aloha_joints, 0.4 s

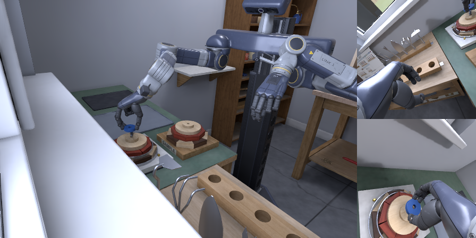R joints 12 97 -96 50 63 -93 94, 668 -179 149, 0 0 -100, 54 -84 0, 35, tips 15 21 124, 24 71 125, 6 71 125, -10 43 56, -22 42 51. L joints 59 94 -59 124 77 -97 61, 412 192 235, 0 0 -100, -100 0 0, 30, tips 15 -24 124, 24 -69 125, 7 -70 125, -10 -40 66, -22 -39 59. Torso joints 481. Base. Camera 1125 443 533, -69 -59 -42, -66 75 4
[1.029, 1.638, -1.022, 2.160, 1.346, -1.699, 1.060, 0.31, 0.015, -0.024, 0.124, 0.024, -0.069, 0.125, 0.007, -0.070, 0.125, -0.010, -0.040, 0.066, -0.022, -0.039, 0.059, 0.211, 1.699, -1.681, 0.878, 1.095, -1.623, 1.646, 0.37, 0.015, 0.021, 0.124, 0.024, 0.071, 0.125, 0.006, 0.071, 0.125, -0.010, 0.043, 0.056, -0.022, 0.042, 0.051, 0.481, 0.000, 0.000, 0.000]

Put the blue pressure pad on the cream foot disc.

[1.029, 1.637, -1.022, 2.160, 1.346, -1.699, 1.060, 0.32, 0.015, -0.025, 0.124, 0.024, -0.070, 0.125, 0.007, -0.070, 0.125, -0.010, -0.040, 0.066, -0.021, -0.039, 0.059, 0.220, 1.698, -1.681, 0.888, 1.094, -1.622, 1.650, 0.21, 0.019, 0.057, 0.111, 0.021, 0.052, 0.119, 0.005, 0.054, 0.119, -0.011, 0.042, 0.056, -0.022, 0.042, 0.051, 0.481, 0.000, 0.000, 0.000]
